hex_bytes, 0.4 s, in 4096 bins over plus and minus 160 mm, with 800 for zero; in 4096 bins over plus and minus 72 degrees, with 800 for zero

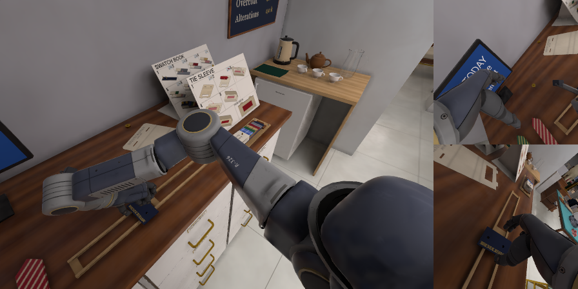R -245 538 303, 0 100 0, 64 0 77, 67, tips 15 7 124, 23 88 125, 7 88 125, -10 41 66, -21 39 59. L -476 230 214, 0 100 0, 52 0 -86, 96, tips 15 12 123, 21 -106 124, 4 -106 125, -13 -107 122, -28 -104 102. Base. Head -31 43. Camera 592, 0 68 73, 100 0 0

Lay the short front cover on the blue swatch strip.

7FB80C95180080080057D8017CB80180C8018007FF8098008008008008037FE80F800800800800800800000800800800800800800800800800800800800800800800800800800800800
